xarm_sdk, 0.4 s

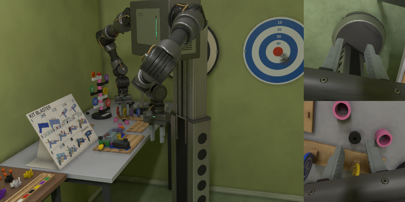R 4 -555 60, 0 1 -100, 94 -33 -1, 36. L 249 250 181, 0 0 -100, 42 -91 0, 37. Base. Camera 992 1447 716, -50 -83 -25, -85 52 -3
right.set_servo_cartesian([3.7, -555.3, 59.7, -179.7, -0.3, 70.6])
right.set_gripper_position(279)
left.set_servo_cartesian([249.4, 249.9, 180.8, -179.8, 0.1, 25.0])
left.set_gripper_position(289)
base.move(0.0, 0.0, 0.0)

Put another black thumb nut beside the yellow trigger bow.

right.set_servo_cartesian([5.1, -554.9, 40.3, -180.2, 0.1, 70.6])
left.set_servo_cartesian([249.5, 249.9, 180.7, -179.8, 0.1, 25.0])
